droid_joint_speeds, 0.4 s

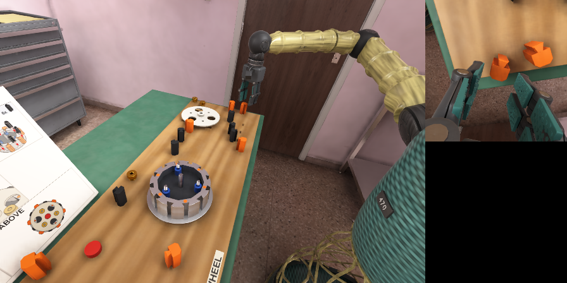R joints 148 77 35 118 101 87 -30, 583 -481 81, -1 1 -100, 90 -44 -1, 44. Torso joints 508. Camera 518 389 463, 18 -78 -60, -95 -30 10

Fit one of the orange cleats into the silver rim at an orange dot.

[-0.04, 0.01, -0.03, 0.02, -0.04, -0.05, 0.04, 0.60, 0.000]
